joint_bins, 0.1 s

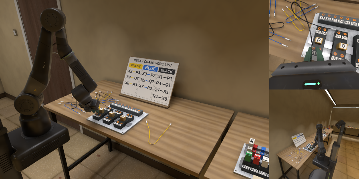R joints 43 33 120 77 33 -132, 364 -142 68, 56 20 -80, 34 -94 0, 15. Torso joints 473. Base. Camera -372 -1022 677, 73 56 -39, 59 -80 -5

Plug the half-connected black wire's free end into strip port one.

125 119 123 102 132 155 69 128 128 128 128
